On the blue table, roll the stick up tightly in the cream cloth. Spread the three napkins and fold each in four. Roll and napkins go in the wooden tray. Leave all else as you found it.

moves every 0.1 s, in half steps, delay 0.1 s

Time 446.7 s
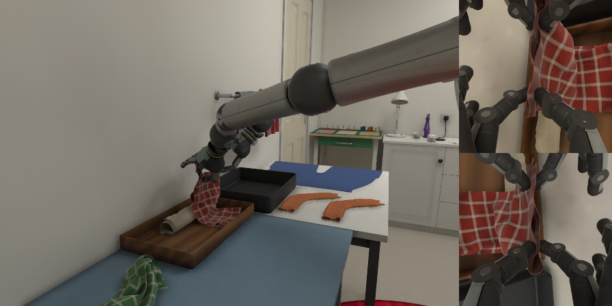C511 R487569533430569484430437535000t500492646i523577645m500509649r477578645e610497535 L476571512470570565570562465000t500507646i523422645m500490648r477422645e540500405

L501502496500500502500
hold
hold
hold
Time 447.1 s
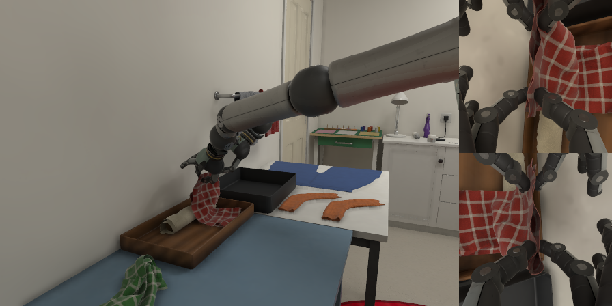C511 R486569533430569484430437535000t500492646i523577645m500509649r477578645e610498535 L476571512470569565569563465000t500507646i523422645m500490648r477422645e540501405

R503508495502500502500 L503506495
R505516493503500503500 L505512493502500502500
R506524491501500506500 L506518491503500505500
R508528488503500505500 L508524488503500505500
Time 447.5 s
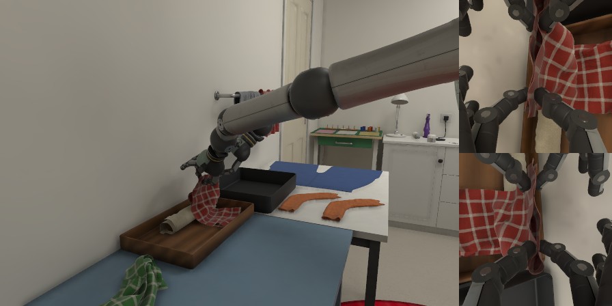C511 R487572532428568485432435534000t500492646i523577645m500509649r477578645e611500535 L476574512468568566568565466000t500507646i523422645m500490648r477422645e540503403

R512532487503500505500 L511528485503500505500
R514530487 L513526485
R517528484500500502500e504510499 L517526484500500502500e498508490
R517524484 L517524484
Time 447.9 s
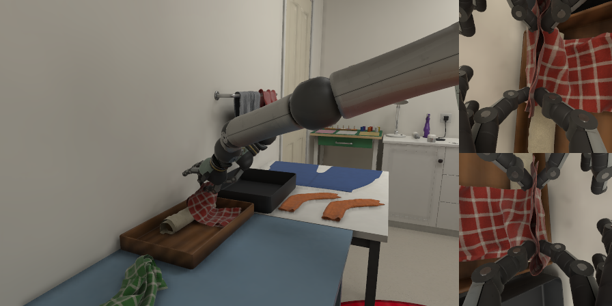C511 R489579529426566486434433533000t500492646i523577645m500509649r477578645e614504536 L478580509467566567567567467000t500507646i523422645m500490648r477422645e539507398

R519524484 L519524482
R519524484 L521526483500500498500
R517522484499500496500 L519524482499500496500
R519524484496500493500 L519522484496500493500
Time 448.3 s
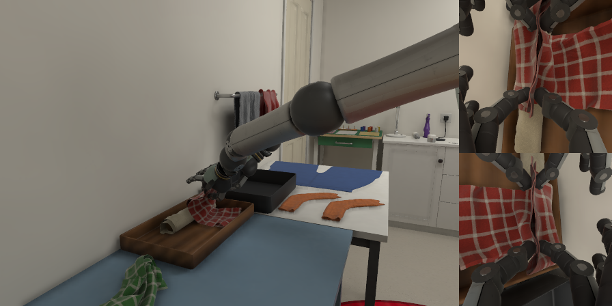C511 R493584526427567485433434533000t500492646i523577645m500509649r477578645e616506536 L482585506467567567568566467000t500507646i523422645m500490648r477422645e539509394

R519522482496500491500 L519522484496500491500
R521522483496500489500 L521524483496500491500
R519522484494500489500 L519524484494500489500
R519524484493500487500 L519524484493500487500
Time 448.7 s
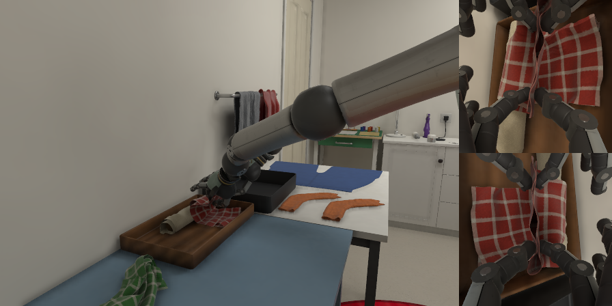C511 R497589523432572483428441536000t500492646i523577645m500509649r477578645e616507536 L486590502473572564572559464000t500507646i523422645m500490648r477422645e539511393

R517522486493500485500 L519522486493500485500
R518520488492500483500 L517520486492500483500
R514514489493500487500 L512514489493500487500
R509510494496500491500 L511510494496500491500
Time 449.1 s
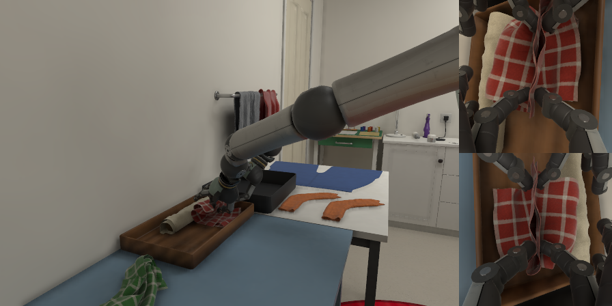C511 R500594520440577479422451539000t500491646i523577645m500509648r477578645e613507534 L489595500481578560578549462000t500507646i523422645m500490648r477422645e540510396

hold
hold
hold
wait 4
R505506497499500494500 L505504497497502495500
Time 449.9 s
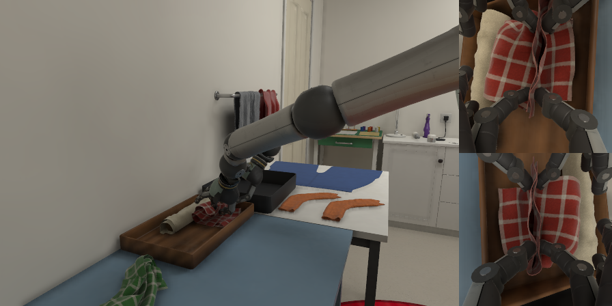C511 R500594520442578478421453539000t500491646i523577645m500509648r477578645e612507533 L490595500482578559579547461000t500507646i523422645m500490648r477422645e541510397

R509510496496500489500 L509506496494502489500
R511510496494500489500 L510508498493500487500
R512510498494500489500 L509508496494498489500
R511508496493500487500 L511506496494500489500
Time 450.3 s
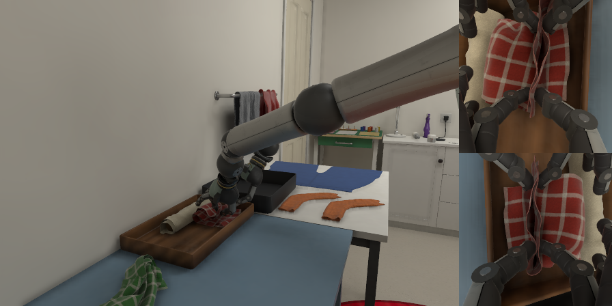C511 R502596519448581475418460541000t500491646i523577645m500509648r477578645e609507530 L491597500489582556582539459000t500507646i523422645m500490648r477422645e543509404

R509506496495500487500 L513506493493500487500
R509504494495500487500 L515510493493500487500e536488566
R509502496496500489500 L511504494496500489500
R508502498496500493500 L505494497
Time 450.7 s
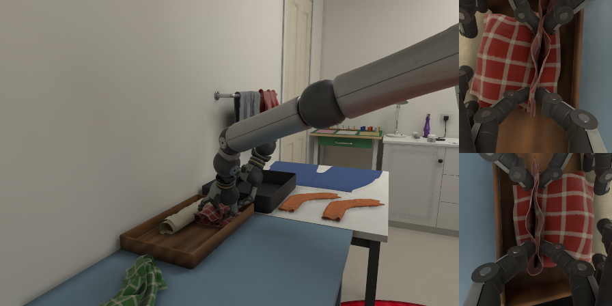C511 R504598519456585471415470542000t500491646i523577645m500509648r477578645e604505525 L493599499497585552586529457000t500507646i523422645m500490648r477422645e550507416

L505492497
R503500497
hold
hold
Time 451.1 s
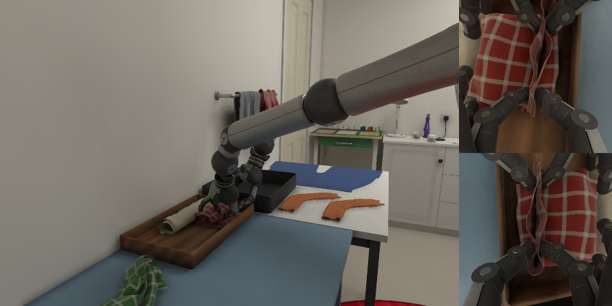C511 R504598519458586470414472543000t500491646i523577645m500509648r477578645e603505524 L493598499498586552586528457000t500507646i523422645m500490648r477422645e551507418

hold
Rt500511494i500503499m500481490r500502499 Lt500490494i500498499m500517492r500498499
R503498497t500501497i500512494m500493495r500511494 L507498494t500500497i500488494m500506496r500489494
R505496495t500490499i500518490m500507498r500518489 L507494494500500498500t500511499i500486492m500494499r500483490e496494499
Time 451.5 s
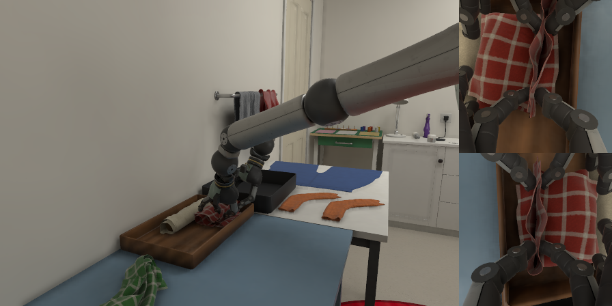C511 R504598519458586470414472543000t500491646i523581644m500508648r477580644e603505524 L493598499498586552586528457000t500508646i523419644m500490647r477420644e550507417

R507494494500500498500t500486499i500517490m500513498r500518489 L509492492497500497500t500515499i500483490m500489499r500480488e496492499
R509494496499500496500t500485500i500512491m500515500r500514491 L512492491497500497500t500516500i500487491m500486500r500483489
R513492495497500495500t500491500i500506495m500510500r500508494 L516492490499500496500t500510500i500488491m500491500
R517490492t500496500i500504496m500504500r500506495 L518490488499500494500t500504500m500497500
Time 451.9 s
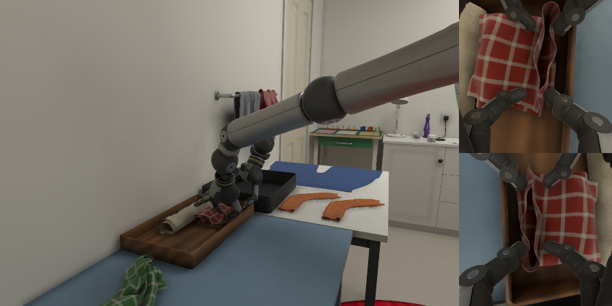C511 R506596518460586469413475543025t500478645i523596635m500521646r477600632e603504525 L495597499500586550587525457025t500522645i523401633m500479646r477399631e548505415

R518488490499500496500i500504497 L519488486r500498498
R522486489499500494500r500503497 L524484487497500497500
R520482488r500504496 L522482487499500496500
R516474488498500498500i500504496e508480517 L518472488
